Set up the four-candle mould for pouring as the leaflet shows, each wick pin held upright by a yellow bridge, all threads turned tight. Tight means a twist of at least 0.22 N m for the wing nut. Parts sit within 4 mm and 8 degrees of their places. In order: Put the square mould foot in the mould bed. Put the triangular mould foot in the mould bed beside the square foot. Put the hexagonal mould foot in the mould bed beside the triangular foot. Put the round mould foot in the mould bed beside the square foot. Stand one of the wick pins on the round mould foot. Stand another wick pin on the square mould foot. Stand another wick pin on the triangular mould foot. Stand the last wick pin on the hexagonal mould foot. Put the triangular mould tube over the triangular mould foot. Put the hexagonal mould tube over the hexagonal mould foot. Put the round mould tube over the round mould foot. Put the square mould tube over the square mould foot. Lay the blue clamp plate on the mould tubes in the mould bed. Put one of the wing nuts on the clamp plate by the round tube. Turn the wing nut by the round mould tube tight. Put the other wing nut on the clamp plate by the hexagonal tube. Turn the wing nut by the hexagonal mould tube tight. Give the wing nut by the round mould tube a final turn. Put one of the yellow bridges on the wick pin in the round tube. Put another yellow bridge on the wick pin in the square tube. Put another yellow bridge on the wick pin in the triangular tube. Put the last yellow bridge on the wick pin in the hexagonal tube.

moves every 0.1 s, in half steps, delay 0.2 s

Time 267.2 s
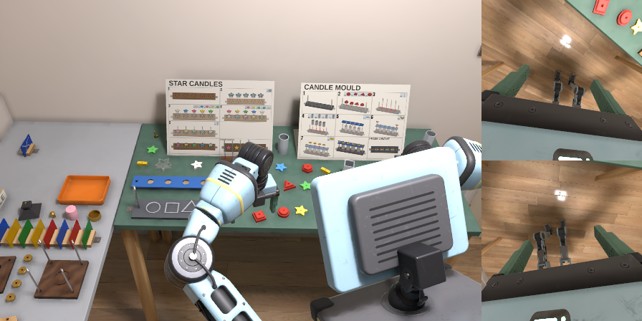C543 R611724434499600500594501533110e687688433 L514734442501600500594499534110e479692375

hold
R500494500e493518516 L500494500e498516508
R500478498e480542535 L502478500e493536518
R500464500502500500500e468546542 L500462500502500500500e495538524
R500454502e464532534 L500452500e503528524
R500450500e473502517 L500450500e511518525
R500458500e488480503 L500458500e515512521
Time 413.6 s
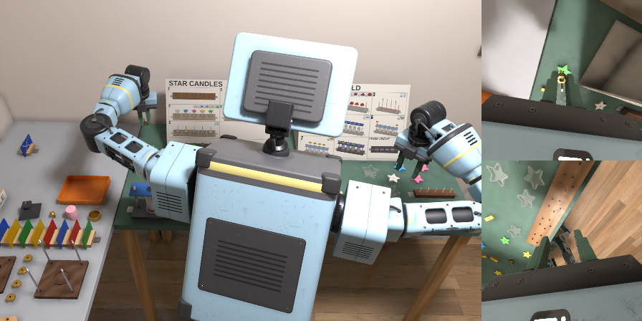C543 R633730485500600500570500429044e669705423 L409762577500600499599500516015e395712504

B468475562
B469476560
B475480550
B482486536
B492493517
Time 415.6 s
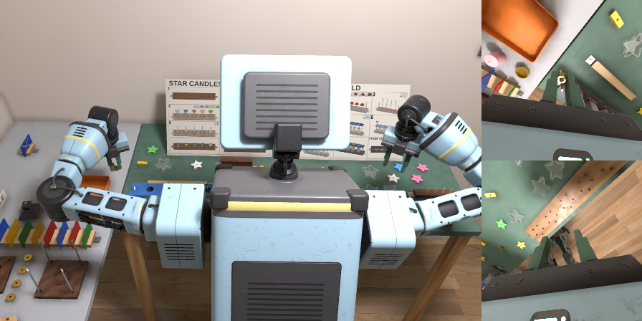C543 R625730490500600500586500449044e675705440 L399757509499600501590500543015e387711435

L549496455498496498500
L532500472
L515502485
hold
hold
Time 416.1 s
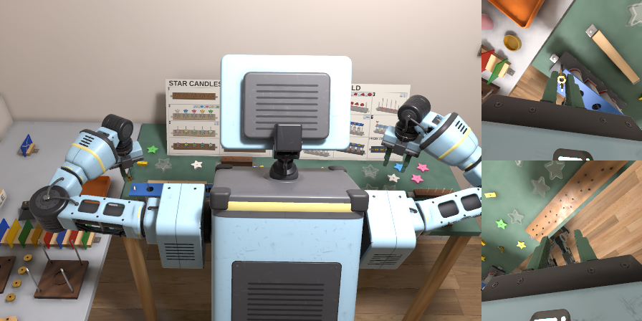C543 R625730490500600500586500449044e675705440 L412756497500600500589500546015e385711426

hold
L502500500
L504500496
L506502492
L507502490
L506500492
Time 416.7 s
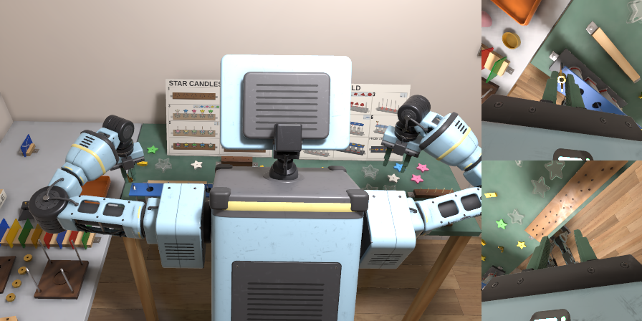C543 R625730491500600500586500449044e675705440 L413756496500600499589500546015e385711425

L506500492
L508502492
L508502492
L506502492
L504504492502500502500
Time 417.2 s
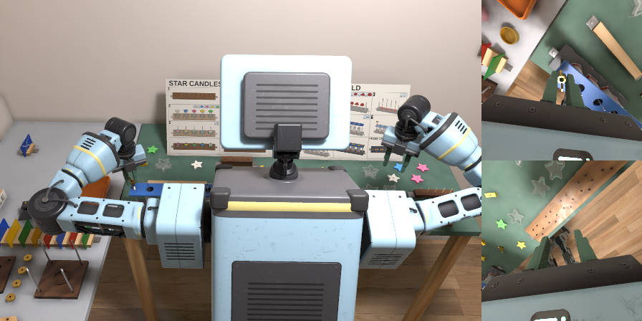C543 R625730491500600500586500449044e675705440 L415756494500600499589500546015e385711424

L504506494
L502508498500500500500
L500510500
L500512500
L500512500
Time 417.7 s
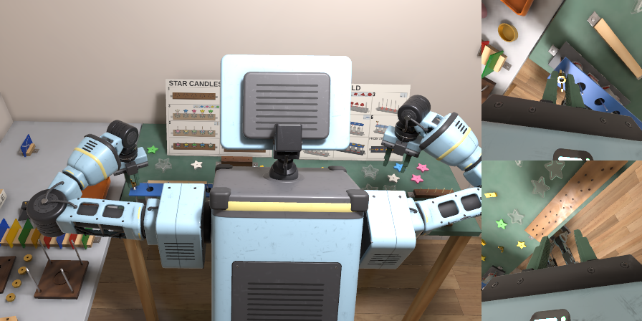C543 R625730490500600500586500449044e675705440 L416758492500600500589500546015e385711423

L500512502
L500510500
L500510502
L500500502
hold
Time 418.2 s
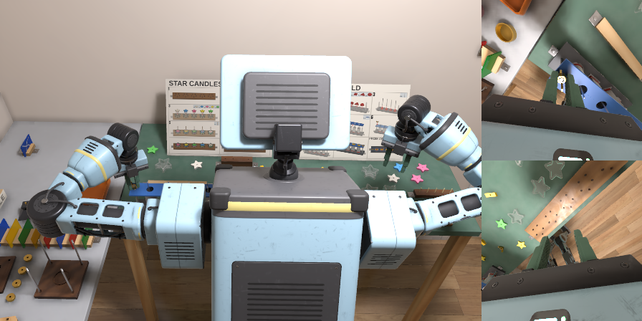C543 R625730490500600500586500449044e675705440 L416760492500600500589500546015e385711423

hold
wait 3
L500500502500548500500
L502500502500596500500
L502500502500614500500
L502500502500616500500
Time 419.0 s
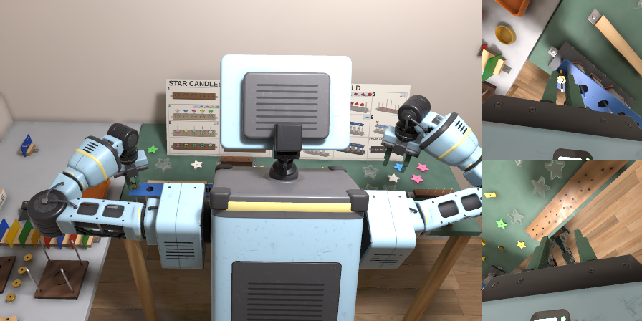C543 R625730490500600500586500449044e675705440 L416760492500600500594500534015e385711423

L502500502500616500500
L502500502500616500500
L502500502500614500500
L500500502500616500500
L500500502500586500500
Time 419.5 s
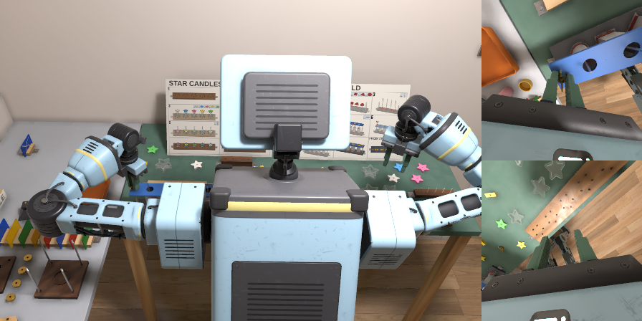C543 R625730490500600500586500449044e675705440 L416760492499600500582500443015e385711422

L500500502500540500500
hold
hold
L500500502500500500510
L500500502500500500507
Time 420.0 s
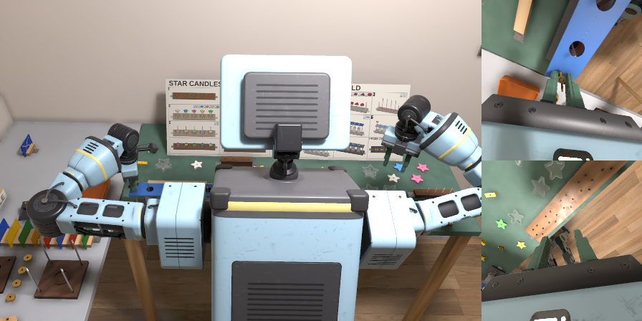C543 R625730490500600500586500449044e675705440 L416760492499600500525500403015e385711422

hold
hold
L500494500
L500476500
L498460502500500500478
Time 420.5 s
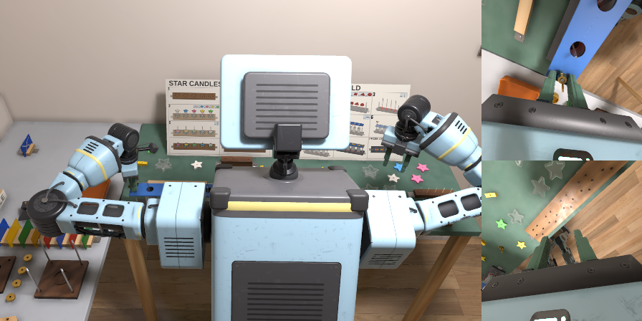C543 R625730491500600500586500449044e675705440 L416760492499600500525500403022e385711422

L488470507
L477490513
L471502516
L473508515
L485516509
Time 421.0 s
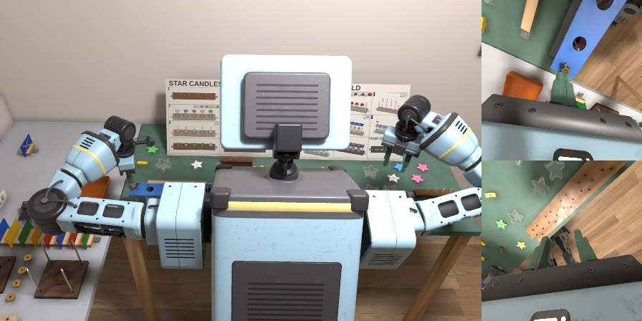C543 R625730490500600500586500449044e675705440 L415754493500600500525500403000e385711423

L504520504
L539514510
L566504508
L558500473
L524500437
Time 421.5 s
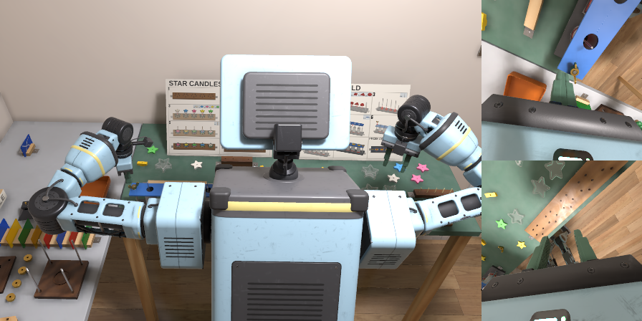C543 R625730490500600500586500449044e675705440 L414758497500600500525500403000e385711426

Re502500500 L473502440500500498500e496496428
L438502470e497500444
L441502523
L469500560
L523502561
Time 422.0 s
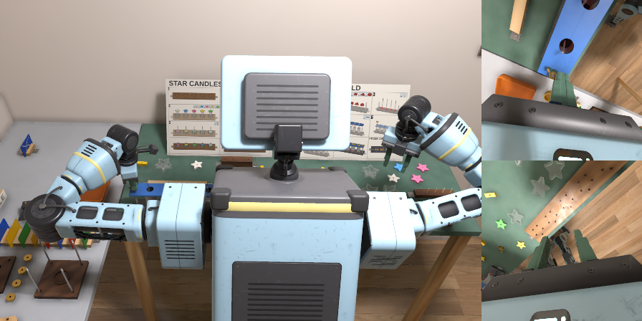C543 R626730490500600500586500449044e675705440 L416758488500600501524501403000e385711417

L562502530
L559500475
L528500437
L475500441
L439500473
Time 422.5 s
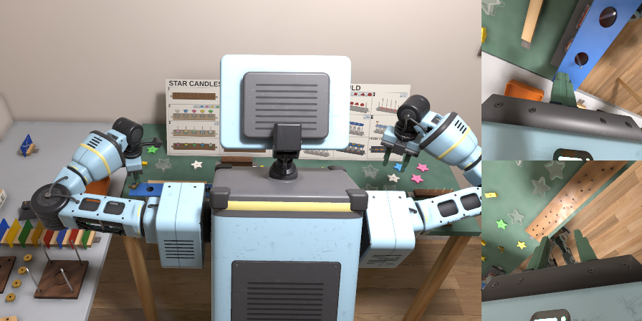C543 R625730491500600500586500449044e675705440 L420758495499600500525501403000e385711427

L441500525
L470500562
L523502561
L560502529
L559500475
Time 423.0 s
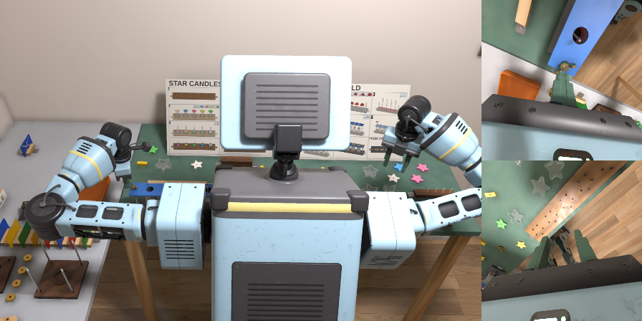C543 R625730490500600500586500449044e675705440 L412758491500600500525500403000e385711422

L528500437
L475500441
Re502500500 L437500472e499500446
L441500525
L470500562
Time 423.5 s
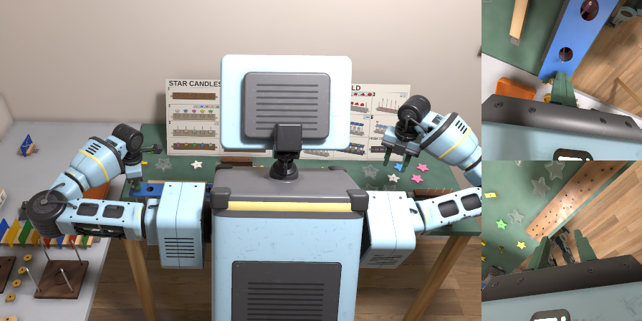C543 R625730491500600500586500449044e675705440 L421759489500600501525501403000e385710419

L523502559
L560502529
L559500477
L528500437
L475502441
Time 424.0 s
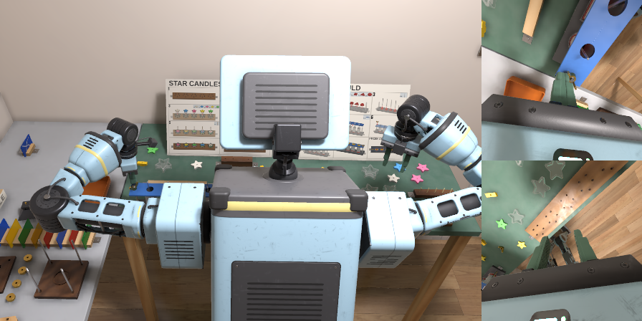C543 R625730491500600500586500449044e675705440 L415759497500600500525500403000e386712428

L440500463
L451500483
L478500495
hold
hold
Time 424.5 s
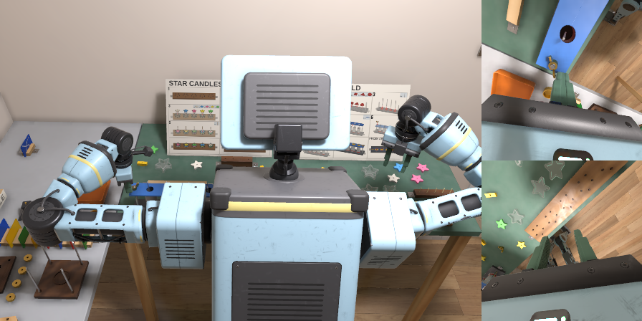C543 R625730490500600500586500449044e675705440 L413759486500600501525501403000e385710414

hold
L500498500
L500484500
L502468500
L510458501500498500500
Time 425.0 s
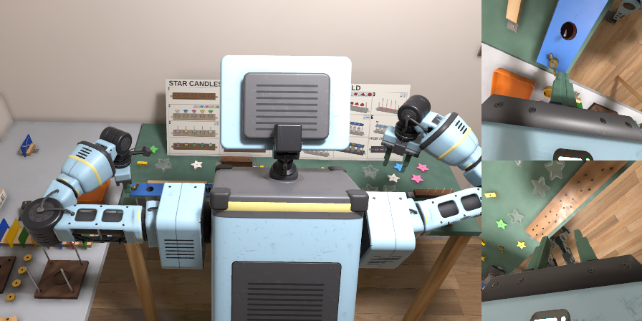C543 R625730490500600500586500449044e675705440 L413759486500600500525501403000e385710415

L526456503500496500500
L559472511500490500500
L591490517500484500529
L607500520500482500500
L609502520500482500500e511498595
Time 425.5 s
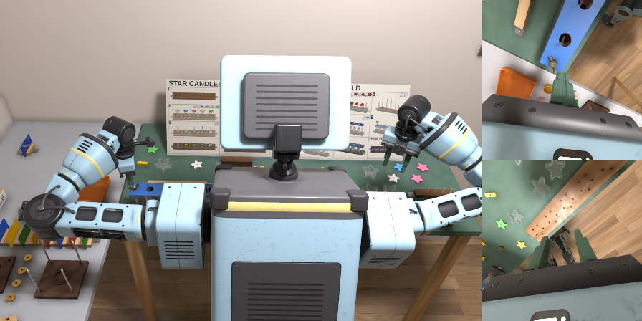C543 R625730490500600500586500449044e675705440 L419749487500600501529501404000e385710420

Re500504502 L611502518500480498500e520492599
L609502518500480498500
L609502518498480498500
L609500520500480498500
L609502518500480500500
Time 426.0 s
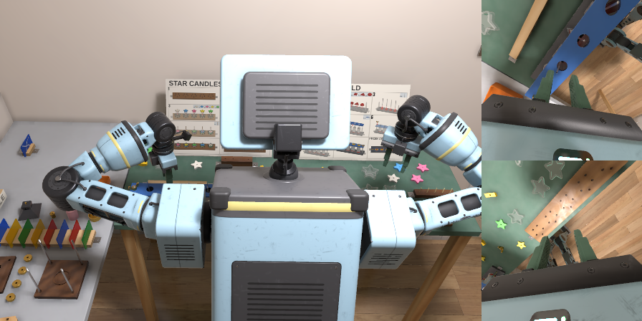C543 R625730490500600500586500449044e675706440 L446750492500600501543501410029e390710446

L609502518500482500500e564490602
L609500518500482498500
L609500518500480498500
L609502520500480498500
L609502520500480498500
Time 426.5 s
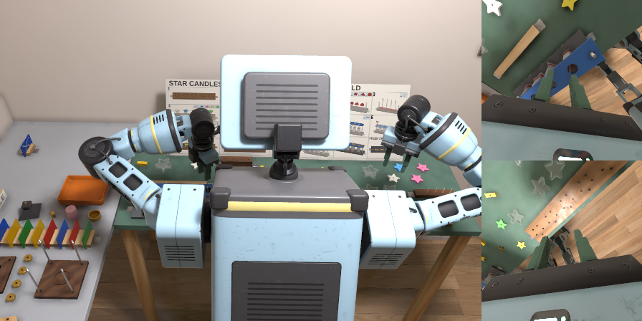C543 R625730491500600500586500449044e675706440 L478750498499600500560500420029e406708475

L609500518500482500500e598488566
L607500518502482500500e601488556
L607500518502482498500e600490546
L607504518500480498500e602492538
L605518518500482498500
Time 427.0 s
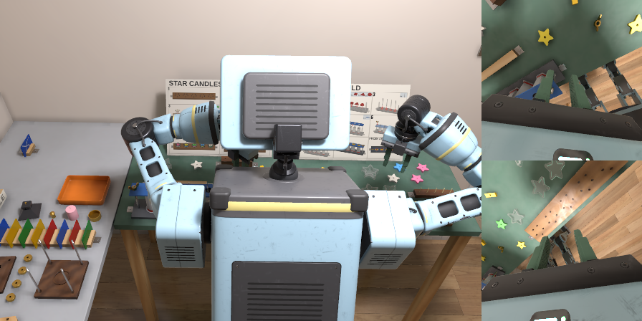C543 R625730491500600500586500449044e675706441 L507750503499600500574501432029e432706494

L597534517502484498500
L573562512500488500500
L546586509500492500500
L520600505
L504600502e500552498
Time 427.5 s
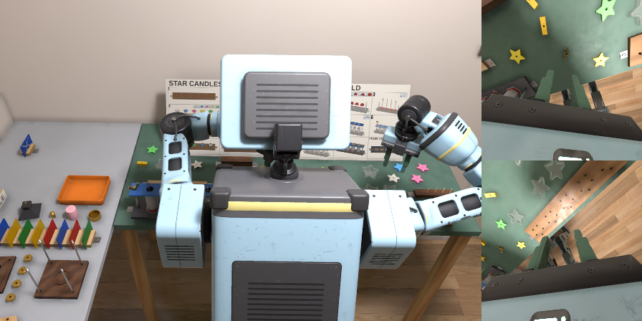C543 R625730491500600500586500449044e675705440 L534758508499600500583501445029e458709502

L498582500502500498500e494538498
L498556500e496526498
L500528500
L500508502
hold
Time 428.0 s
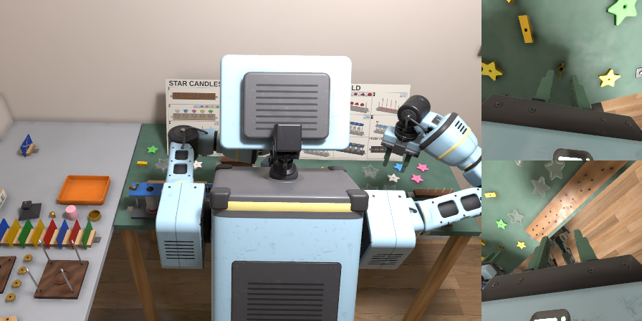C543 R625730491500600500586500449044e675706440 L536779508499600501584501446029e460721502

hold
L498516500498500500500
L498532502498502500500
L498536502
L500530500
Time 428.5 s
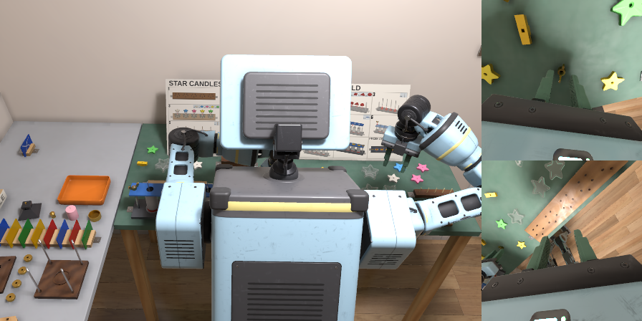C543 R625730490500600500586500449044e675706440 L536784508500600500584500446029e460722502

L500518500
hold
hold
L500500500500500500471
hold
hold
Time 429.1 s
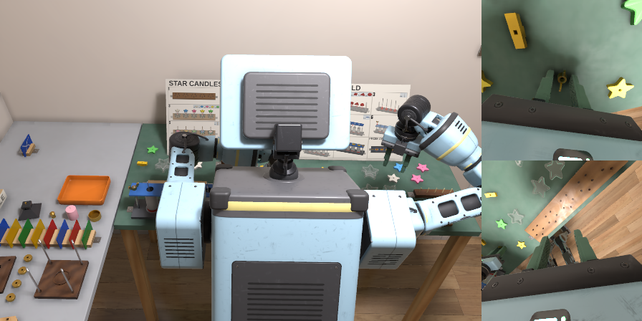C543 R625730491500600500586500449044e675706440 L536789509500600500584500445029e460726501

hold
hold
hold
L500478500
L496454498500504500500
L482428493500516500500
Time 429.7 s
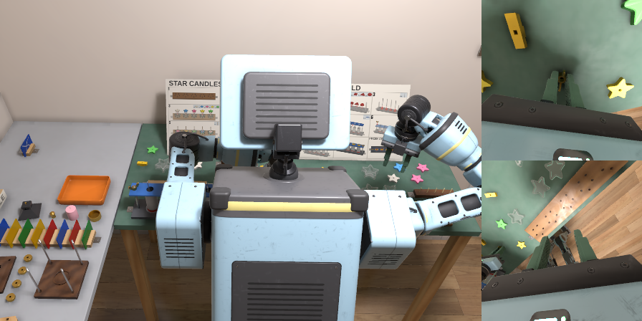C543 R625730491500600500586500449044e675706440 L536789509500600500584500445014e460726501

L465414488500530500500e462446500
L445420483500548500500
L429436476498562500500
L423452474498568502500
L421462474500568502500
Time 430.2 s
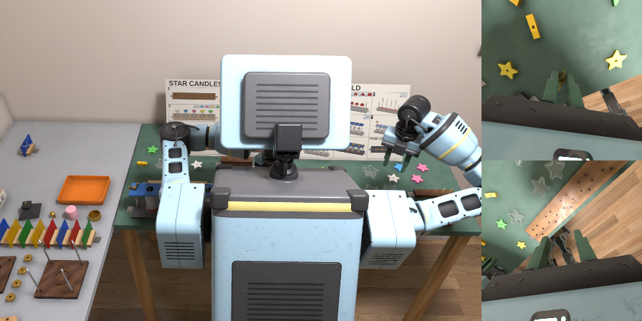C543 R625730491500600500586500449044e675706440 L529771506500600501570500428014e452715501

L421468474500570502500
L421470472498570500500e424482466
L423472474498568502500
L429474476500562502500
L447482481500548502500
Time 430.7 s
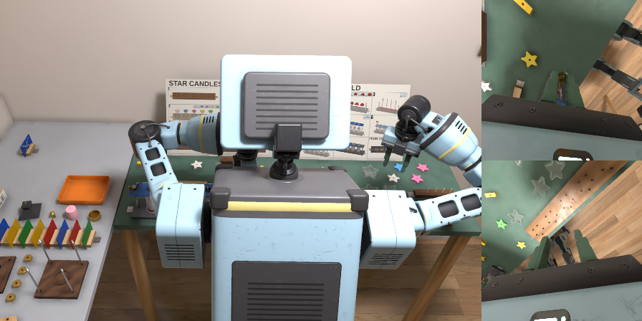C543 R625730491500600500586500449044e675706440 L508760499500600500513500401014e431710494

L467492488500530500500
L484498495500514500500
hold
hold
hold
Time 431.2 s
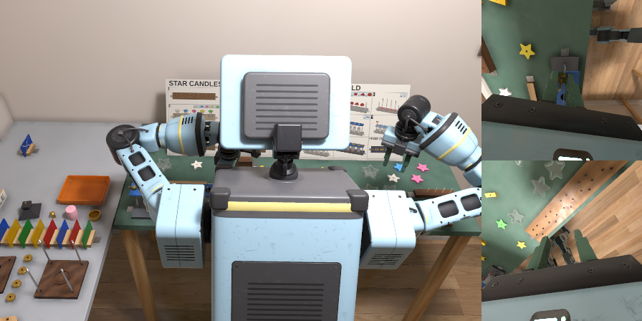C543 R625730490500600500586500449044e675706440 L496756494500600500475500403014e420709487

L498500500
L494500498498500500500
L490500495
L488500495
L490500495
L490500495498500502500
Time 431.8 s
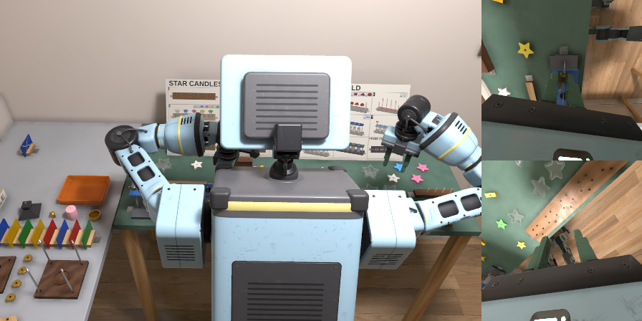C543 R625730491500600500586500449044e675706440 L494756494500600499475499403014e419709486

L490502495
L490504495498500500500
L492506496
L496508498
L498510500
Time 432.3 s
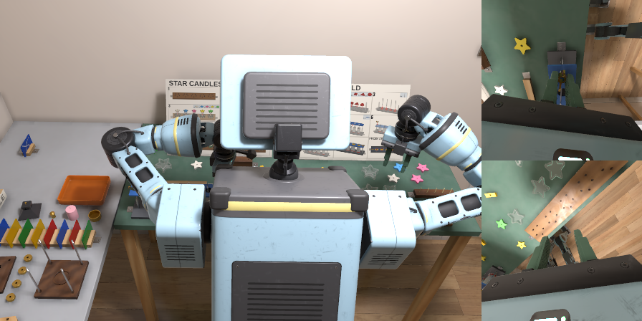C543 R625730491500600500586500449044e675706440 L492757493499600498475498403014e416709484

L500510500
L500510500
L500512500
L500512500
L500512500
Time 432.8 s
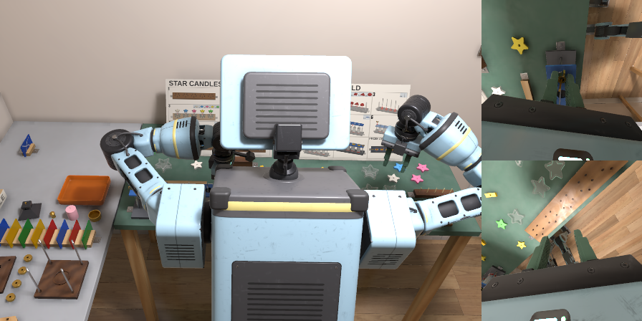C543 R625730491500600500586500449044e675706440 L491759492500600498475498403014e416711484

L500508500
L500500500
hold
hold
hold
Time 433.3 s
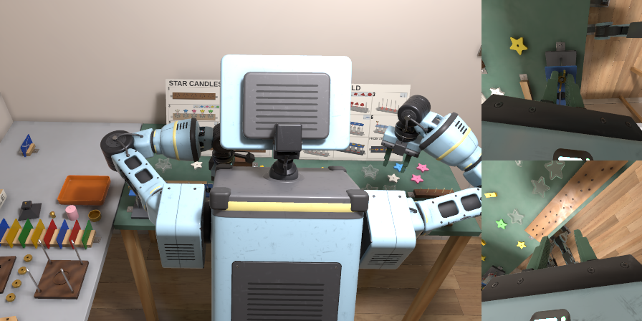C543 R625730491500600500586500449044e675706440 L491760492500600498475498403014e415712484

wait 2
L500500500500550500500
L500500502500600500500
L500500502500618500500
L500500502500620500500e504498502
L500500502500620500500
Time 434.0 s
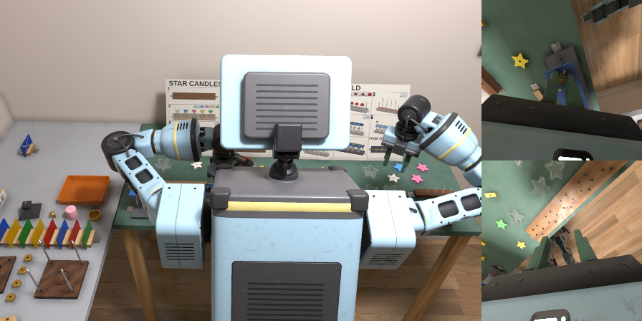C543 R625730490500600500586500449044e675706440 L491760492499600498434498425014e416713484

L502500502500622500500
L502500502500622500500
L502500502500612500500e500500500
L502500502500570500500
L502500502500526500500
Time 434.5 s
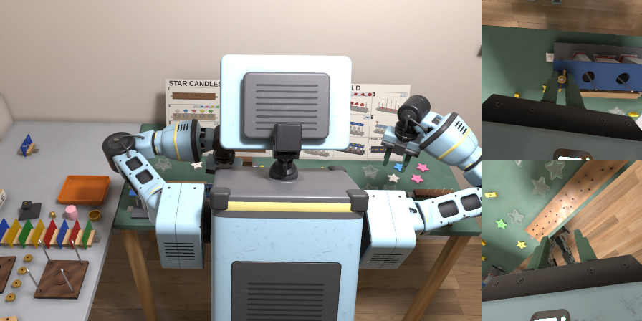C543 R625730490500600500586500449044e675706440 L491761492498600500404498527014e416714484

hold
hold
L502500502502500500510
L502500502502500500508
hold
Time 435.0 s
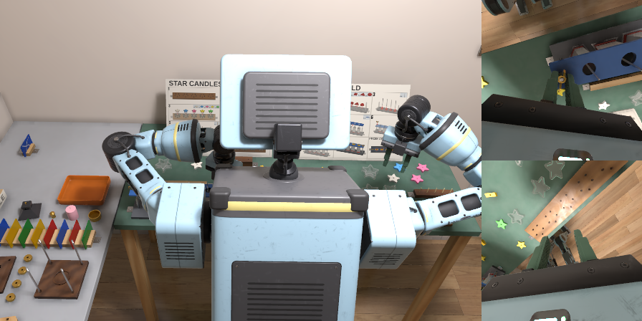C543 R625730490500600500586500449044e675705440 L491761492498600500411498546015e416714484

hold
L500496500
L500478500
L500462498500500500478
L505468486498500498500
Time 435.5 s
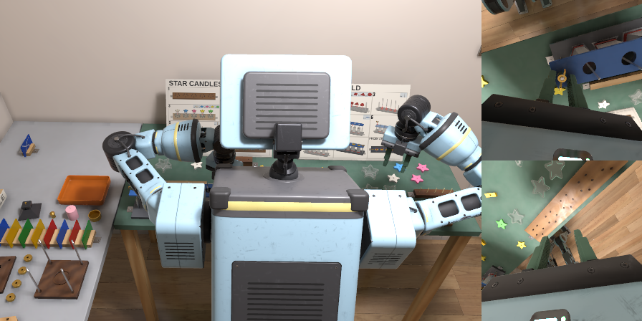C543 R625730491500600500586500449044e675705440 L491760492498600501411498546022e417713484

L507488476
L508500472498500498500
L508506472
L505516482
L496522496500494498500
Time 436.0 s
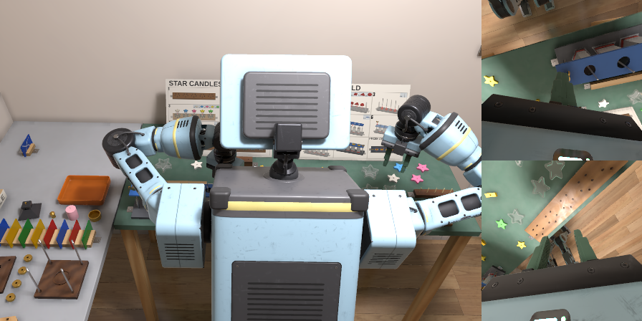C543 R625730491500600500586500449044e675705440 L493755488499600500411499546000e417711485

L471516508500466498500
L451506521500436500500e454498461
L462502542500420502500e473492476
L489500559500418500500
L527500554500418500500
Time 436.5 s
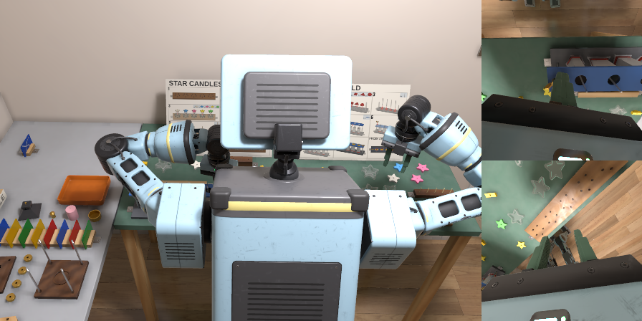C543 R625730490500600500586500449044e675705440 L487758489500600500401500516000e412712480

L554500529500418500500
L559500491502418502500
L542500458502418502500e537490526
L507500442502418500500e500488500
L471500446500418498500e467494474
